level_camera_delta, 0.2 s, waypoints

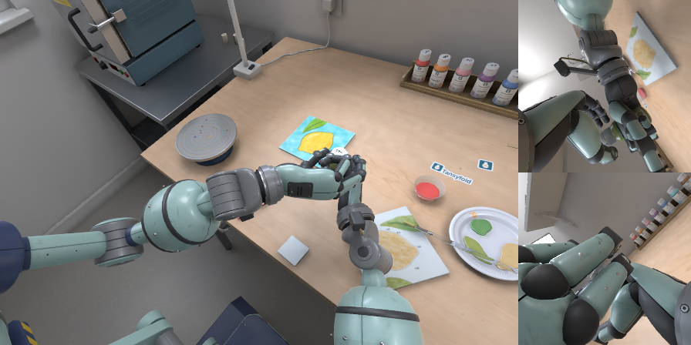R 30 461 381, -72 -1 69, 69 0 72, 12, tips 15 8 124, 20 35 73, 6 34 72, -9 31 67. L 72 418 335, 56 22 80, -82 1 57, 43, tips 15 -18 125, 24 -76 126, 6 -75 125, -10 -40 66. Camera 1354, -14 78 61, 98 18 0

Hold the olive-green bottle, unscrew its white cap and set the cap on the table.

R500500500500500500502t500500500i500502494m501502496r499504494 L500500501502518497484t500492498i499504499m500504499r500500499
